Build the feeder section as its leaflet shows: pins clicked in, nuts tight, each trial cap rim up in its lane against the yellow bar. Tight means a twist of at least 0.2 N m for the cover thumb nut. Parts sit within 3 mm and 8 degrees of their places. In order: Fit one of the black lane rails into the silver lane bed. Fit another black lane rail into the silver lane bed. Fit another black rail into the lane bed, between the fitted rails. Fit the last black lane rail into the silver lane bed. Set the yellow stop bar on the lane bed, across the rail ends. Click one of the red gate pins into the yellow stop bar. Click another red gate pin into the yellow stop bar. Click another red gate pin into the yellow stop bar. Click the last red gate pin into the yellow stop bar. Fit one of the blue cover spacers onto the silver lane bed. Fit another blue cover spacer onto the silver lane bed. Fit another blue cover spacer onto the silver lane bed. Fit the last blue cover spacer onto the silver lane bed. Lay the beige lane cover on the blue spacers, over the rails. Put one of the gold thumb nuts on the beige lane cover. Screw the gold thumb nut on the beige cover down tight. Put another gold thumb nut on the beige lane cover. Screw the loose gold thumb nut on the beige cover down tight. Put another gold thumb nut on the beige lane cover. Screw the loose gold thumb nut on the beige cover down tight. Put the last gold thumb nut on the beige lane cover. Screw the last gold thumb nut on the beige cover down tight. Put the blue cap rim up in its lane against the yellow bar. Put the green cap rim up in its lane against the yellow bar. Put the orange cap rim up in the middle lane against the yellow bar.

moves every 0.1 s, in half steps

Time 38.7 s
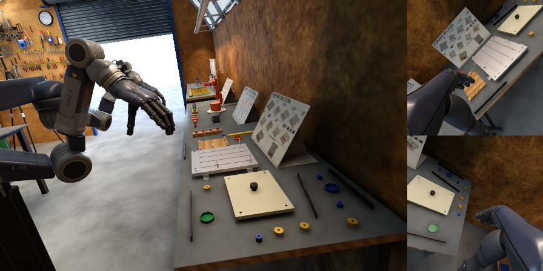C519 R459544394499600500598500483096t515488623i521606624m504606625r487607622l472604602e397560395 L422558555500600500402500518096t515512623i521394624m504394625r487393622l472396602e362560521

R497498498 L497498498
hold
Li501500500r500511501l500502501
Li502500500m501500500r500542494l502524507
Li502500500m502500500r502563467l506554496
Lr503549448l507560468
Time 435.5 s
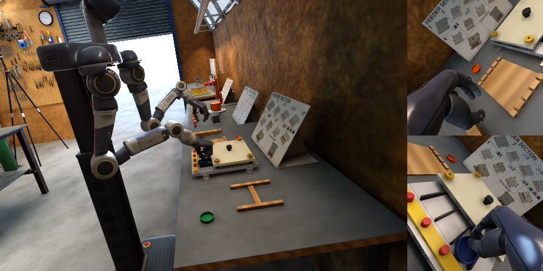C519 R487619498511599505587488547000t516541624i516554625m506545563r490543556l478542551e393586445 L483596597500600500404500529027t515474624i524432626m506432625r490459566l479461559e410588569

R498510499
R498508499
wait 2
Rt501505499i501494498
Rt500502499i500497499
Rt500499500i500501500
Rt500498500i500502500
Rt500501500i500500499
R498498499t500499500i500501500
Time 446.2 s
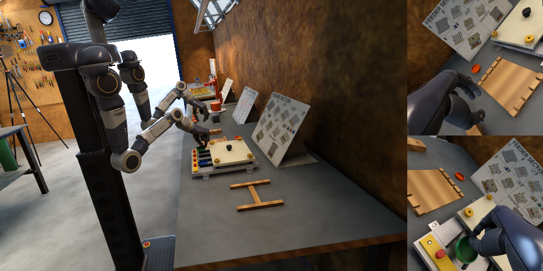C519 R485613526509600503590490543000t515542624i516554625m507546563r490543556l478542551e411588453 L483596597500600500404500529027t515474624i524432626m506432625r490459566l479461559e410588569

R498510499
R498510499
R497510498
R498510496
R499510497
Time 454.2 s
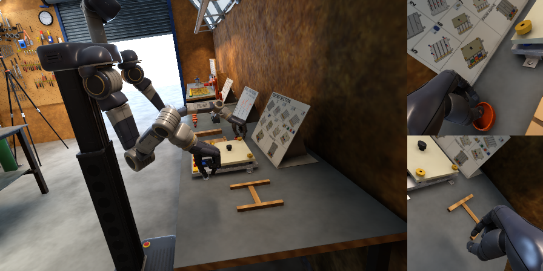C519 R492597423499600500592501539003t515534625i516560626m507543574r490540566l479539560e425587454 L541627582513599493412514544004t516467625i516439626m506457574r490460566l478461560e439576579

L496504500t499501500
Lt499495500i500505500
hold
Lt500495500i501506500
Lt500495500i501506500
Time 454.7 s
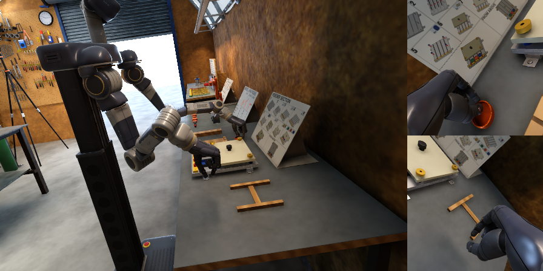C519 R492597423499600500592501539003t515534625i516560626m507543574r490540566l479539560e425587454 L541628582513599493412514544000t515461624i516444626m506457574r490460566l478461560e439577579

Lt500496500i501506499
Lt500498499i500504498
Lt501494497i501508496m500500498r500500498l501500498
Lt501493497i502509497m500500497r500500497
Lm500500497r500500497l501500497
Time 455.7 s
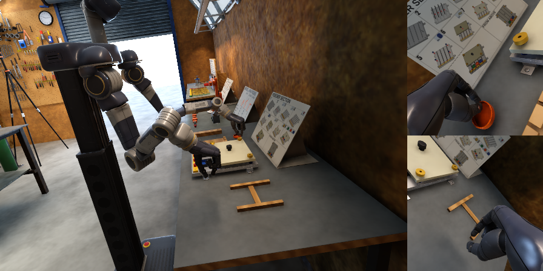C519 R492597423499600500592501539003t515534625i516560626m507543574r490540566l479539560e425587454 L538621578513599494411514544000t515460624i517447626m506457568r490460560l480461554e435579578

L448452430500498500500
L443456423500498500500t501492497i501507497m500500497r500499498l500499498
L441462419499498502500
L441466419499498502500m500499498r499499498l500499499
L441470419500498500500
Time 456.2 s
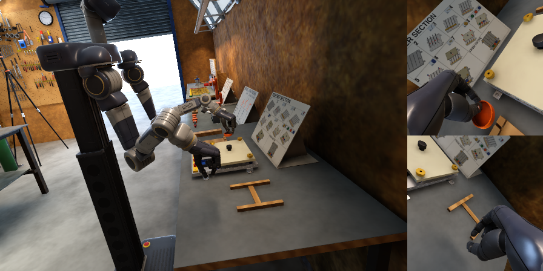C519 R492597423499600500592501539003t515534625i516560626m507543574r490540566l479539560e425587454 L523610558513599494410514542000t515459624i516446625m506456564r490459557l479460552e421586569

L440474416500498500500
L439476418499496502500m500499499r500498499l500499499
L439478418
L438482417500498500500
L439488415500498500500
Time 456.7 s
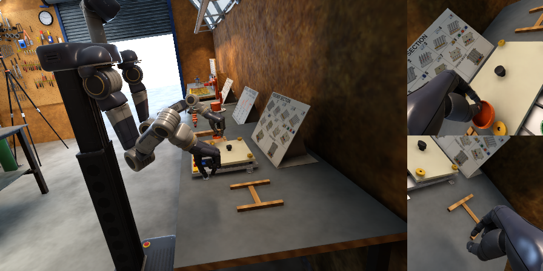C519 R492597423499600500592501539003t515534625i516560626m507543574r490540566l479539560e425587454 L506604535513599494409514539000t515459624i516446625m506455563r490457556l478459551e407588562

L439492415500498500500
L439498418500498500500
L444506425500498500500
L451516434
L461526449499498502500
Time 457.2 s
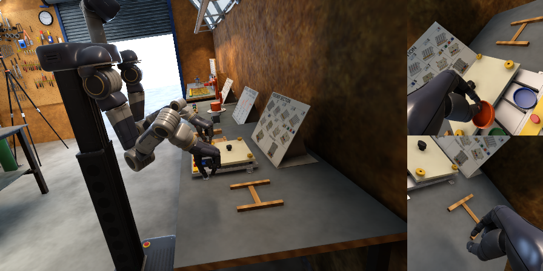C519 R492597422499600500592501539003t515534625i516560626m507543574r490540566l479539560e425587454 L491604514513599495408514537000t515459624i516446625m506455563r490457556l478459551e397588560

L472532465
L483530481
L491526492
L495514497
L497506501
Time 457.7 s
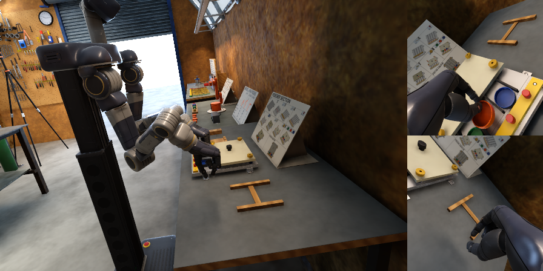C519 R492597423499600500592501539003t515534625i516560626m507543574r490540566l479539560e425587454 L486611508512599495408514537000t515459624i516446625m506455563r490457556l478459551e393588560

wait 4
L499498502
hold
L499498502
L499498502
hold
hold
L497502501
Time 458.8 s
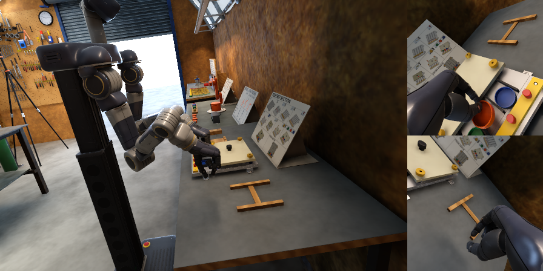C519 R492597423499600500592501539003t515534625i516560626m507543574r490540566l479539560e425587454 L487612509512599495408514537000t515459624i516446625m506455563r490457556l478459551e393588560

L497506501502498501500
L497510501
L497510501502500501500
L496510502
L497510501502500501500
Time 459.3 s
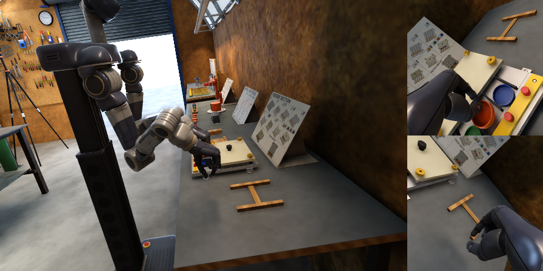C519 R492597423499600500592501539003t515534625i516560626m507543574r490540566l479539560e425587454 L486614509511599496408512536000t515459624i516446625m506455563r490457556l478459551e392587560

L497510501
L497510501
L497512501
L499510502
L499510502
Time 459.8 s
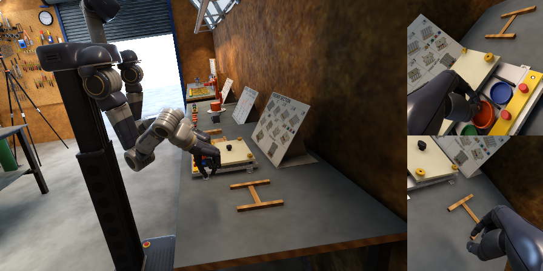C519 R492597423499600500592501539003t515534625i516560626m507543574r490540566l479539560e425587454 L486617509511599497407512536000t515459624i516446625m506455563r490457556l478459551e392587560

L497510501
L497510501
L499508502
L499506502
L497504501
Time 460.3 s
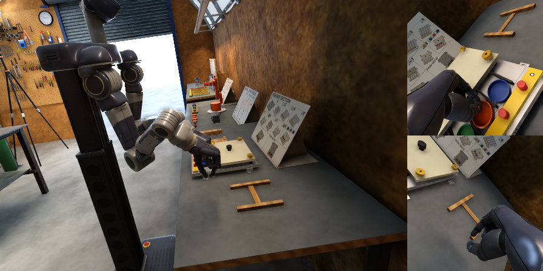C519 R492597423499600500592501539003t515534625i516560626m507543574r490540566l479539560e425587454 L486620509511599497407512536000t515459624i516446625m506455563r490457556l478459551e391587560

L497502501
hold
hold
Lt501495499i501504499
Lt500499500i500501500
Lt500501500i500499500
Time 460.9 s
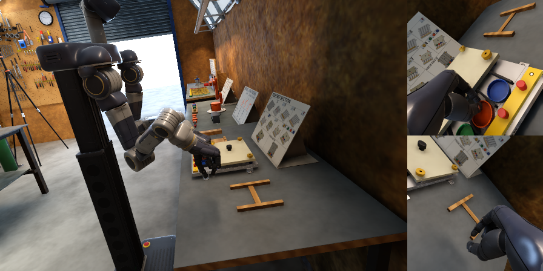C519 R492597423499600500592501539003t515534625i516560626m507543574r490540566l479539560e425587454 L486620509511599497407512536000t515459624i516445626m506455563r490457556l478459551e391587560

Lt500502500i500498500
hold
Lt500501500
hold
Lt500501500
Lt500502500i499499500
L499496502
L499492502t500504500i499497500
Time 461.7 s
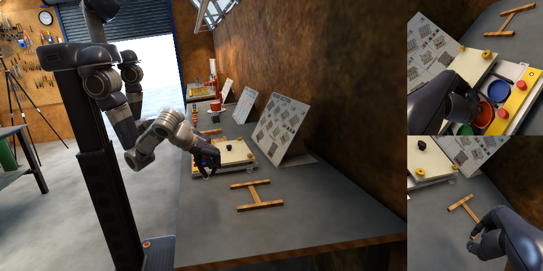C519 R492597423499600500592501539003t515534625i516560626m507543574r490540566l479539560e425587454 L486620509511599497407512536000t515463624i516443626m506455563r490457556l478459551e391587560

L497486501m500501503r500502502l500501501
L497482501i500497500r500501504l500501503
L497476501m500501507r500503504l501502506
L496468502t500506501i499494500m500500505r500501506
L496454507t500515501i499486500m500499504
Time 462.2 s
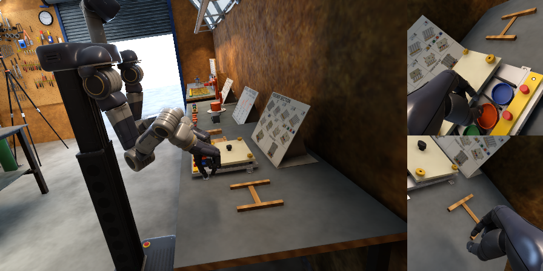C519 R492597423499600500592501539003t515534625i516560626m507543574r490540566l479539560e425587454 L486614509511599497407512536004t515467624i516439626m506456570r490460561l479461556e392587560

L493442519499500502500t500514500i499487500m500500502r500500504l500500503
L487432539501498503500m500500502l500500502
L482430554r500500502l500500502
L479440560501498503500m500500502
L479454560r500500501
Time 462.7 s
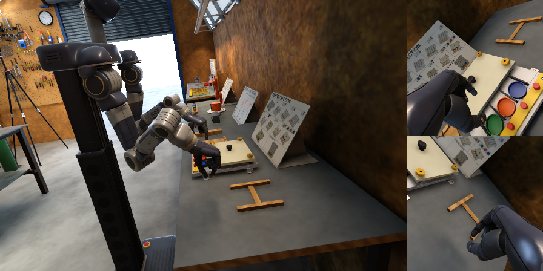C519 R492597423499600500592501539003t515534625i516560626m507543574r490540566l479539560e425587454 L483597520510599497407510535025t515481624i515426626m507456573r490460565l478461559e393588559

L480468553501500503500m500501501
L484482544m500501501
L490496533
L492504521502498501500
hold
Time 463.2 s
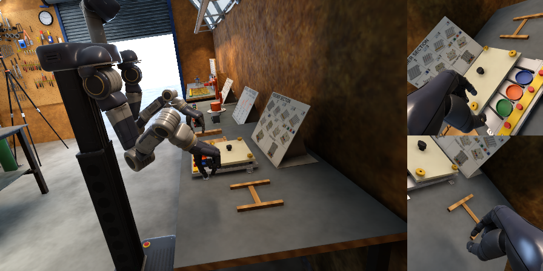C519 R492597423499600500592501539003t515534625i516560626m507543574r490540566l479539560e425587454 L480594530508600497407509535025t515481624i515426626m507457574r490460566l479461559e389587557

hold
hold
hold
L501494479500498500500t500498500i500504499
L503492455501494503500t500495500i500506499
L504506430501492505500i500505500
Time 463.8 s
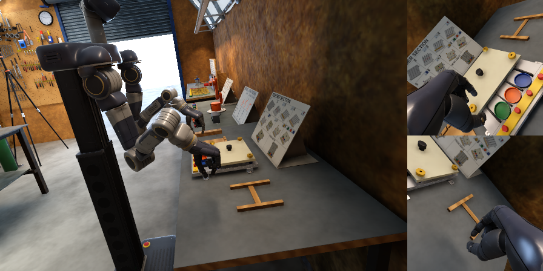C519 R492597423500600500592501539003t515534625i516560626m507543574r490540566l479539560e425587454 L480593526507600498406508532021t515479624i515429625m507457574r490460566l479461559e393588559

L505524417501490505500t500496500i500504500
L505536412501490505500t500496500i500504500
L506544415500490504500i500505500
L504548426500490504500t500496500
L502548441501492503500t500496500i500504500e546498504
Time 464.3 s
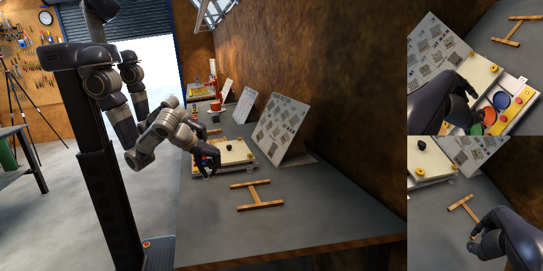C519 R492597422499600500592501539003t515534625i516560626m507543574r490540566l479539560e425587454 L482603503502600500403502523012t515473624i515435625m507457574r490460566l479461559e408588561

L502544457499494502500t500496500i500505500
L502542473499496502500t500496500i501505500
L497534485499498502500t500496500i501505500
L497524494t500496500i501505500
L497512498t500496500i500505500
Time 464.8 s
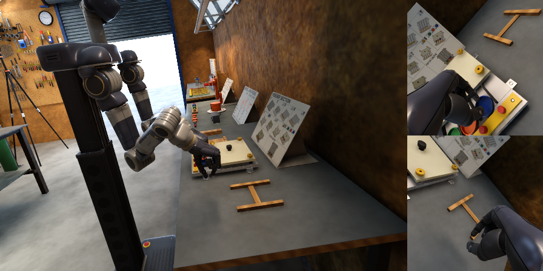C519 R492597422499600500592501539003t515534625i516560626m507543574r490540566l479539560e425587454 L482613496500600501402500520002t515467624i516443626m507457574r490460566l479461559e412588562

Lt500496500i500505500
Lt500496500i501505500
Lt500496500
L499502502t500496500
L499512502t500496500
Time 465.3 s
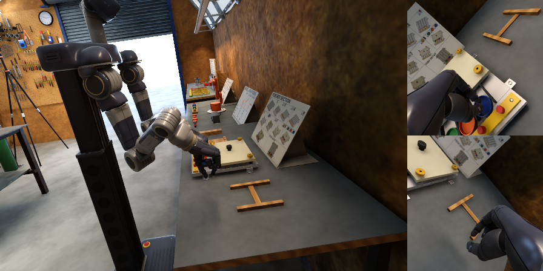C519 R492597422499600500592501539003t515534625i516560626m507543574r490540566l479539560e425587454 L482614496500600500402500520000t515461624i517448626m507457574r490460566l479461559e412588562

L499522502t500498499i500503499
L499524502500498500500t501494498i501508498m500500498r500500499l500500499
L497520501t500496498i500506498m500500497r500500497l501500498
L496514502m500500497l501500497
L497508501t500495499m500500497r500500497
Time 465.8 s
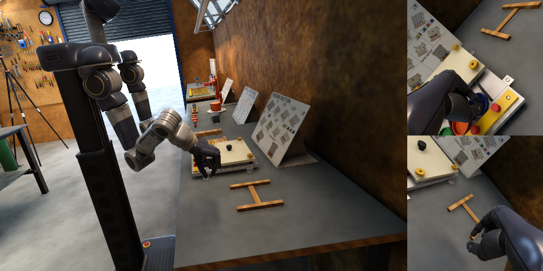C519 R492597422499600500592501539003t515534625i516560626m507543574r490540566l479539560e425587454 L482620496500600500402500519000t515461624i517450625m507457571r490460564l479461557e409588562

L495502501i501504499r500499498l500499498
L491500499i501503499m500500498r500499498
L495498501t500496498i500502499m500500499r500499499
L499494502t500495498i500504498
L502486501i501504499
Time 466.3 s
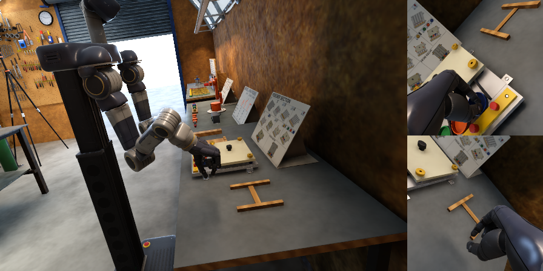C519 R492597422499600500592501539003t515534625i516560626m507543574r490540566l479539560e425587454 L481620496500600500402500519000t515460624i517449625m507457569r490459561l479460556e409588562

L500478500i501504499
L499468502
L497464501m500500499
L497476501t501496499l500500499
hold
